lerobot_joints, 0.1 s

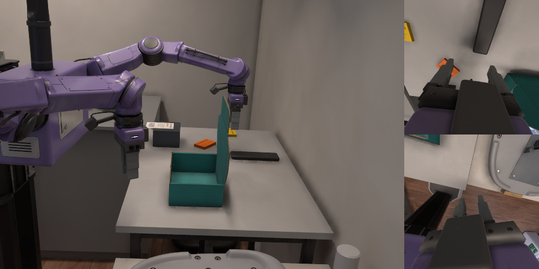R joints 156 66 38 133 -36 -100 55, 362 -250 171, 3 -1 -100, 50 -87 2, 30. L joints 117 29 39 54 -21 -93 43, 637 343 133, 1 0 -100, 10 -100 0, 82. Torso joints 732. Base. Camera 571 -1170 603, -3 94 -33, 100 6 6
{"right_j1.pos": 156.2, "right_j2.pos": 66.1, "right_j3.pos": 38.0, "right_j4.pos": 132.9, "right_j5.pos": -36.4, "right_j6.pos": -100.2, "right_j7.pos": 55.2, "right_grip.pos": 32, "left_j1.pos": 117.4, "left_j2.pos": 29.3, "left_j3.pos": 38.8, "left_j4.pos": 53.7, "left_j5.pos": -20.5, "left_j6.pos": -93.4, "left_j7.pos": 42.5, "left_grip.pos": 87, "t1.pos": 731.9, "forward.pos": 0.0, "left.pos": 0.0, "turn_left.pos": 0.0}

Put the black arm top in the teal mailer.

{"right_j1.pos": 156.1, "right_j2.pos": 66.2, "right_j3.pos": 38.0, "right_j4.pos": 132.8, "right_j5.pos": -36.5, "right_j6.pos": -100.2, "right_j7.pos": 55.1, "right_grip.pos": 32, "left_j1.pos": 117.2, "left_j2.pos": 29.2, "left_j3.pos": 38.9, "left_j4.pos": 53.5, "left_j5.pos": -20.4, "left_j6.pos": -93.5, "left_j7.pos": 42.5, "left_grip.pos": 87, "t1.pos": 731.9, "forward.pos": 39.8, "left.pos": -0.4, "turn_left.pos": -1.4}
